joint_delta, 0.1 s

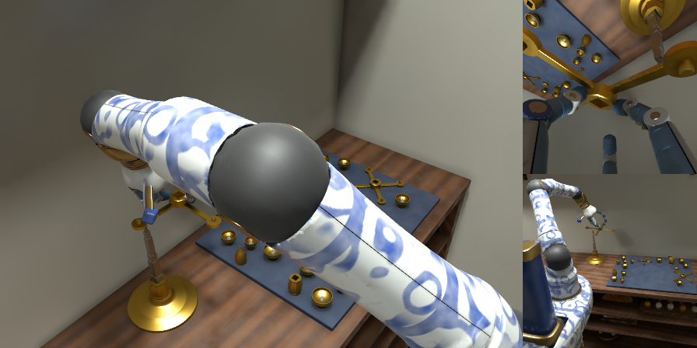R joints -45 41 -53 84 6 55 -16, 617 -16 271, 21 -44 -87, 95 29 9, 49, tips 0 -37 150, 7 7 147, -44 25 147. Torso joints 586. Base. Camera 54 382 802, 53 -60 -60, -77 -64 -3

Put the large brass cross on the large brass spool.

R478521515463484503500485t500510498i494487494m500500500 B500500500
